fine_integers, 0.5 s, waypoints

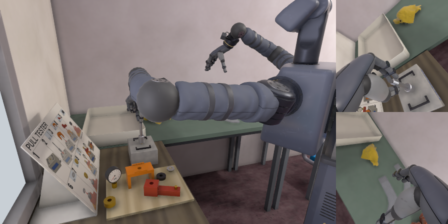R 500 -169 366, 0 0 -100, 100 0 0, 96, tips 15 -12 123, 21 106 124, 4 106 125, -13 107 122, -28 104 102. L 552 317 195, 0 0 -100, -89 46 1, 11, tips 15 -34 124, 24 -60 126, 6 -60 126, -10 -41 64, -21 -39 58. Base. Camera -125 812 505, 68 -66 -32, -70 -71 -1
49951,-16910,36572,-22227,-22194,11,9600,1494,-1202,12307,2112,10564,12424,394,10632,12533,-1255,10667,12163,-2815,10435,10223,55201,31658,19531,16339,-26806,-72,1107,1530,-3375,12422,2371,-5976,12560,612,-5987,12556,-991,-4063,6435,-2089,-3873,5818,0,0,0

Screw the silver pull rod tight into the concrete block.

49978,-16920,36545,-22228,-22196,8,9600,1492,-1200,12307,2112,10562,12425,393,10631,12533,-1256,10666,12164,-2816,10434,10224,55224,31555,19492,26325,-17108,-59,1092,1570,-3362,12406,2369,-5956,12554,614,-5983,12557,-993,-4063,6559,-2091,-3866,5896,-2,0,3
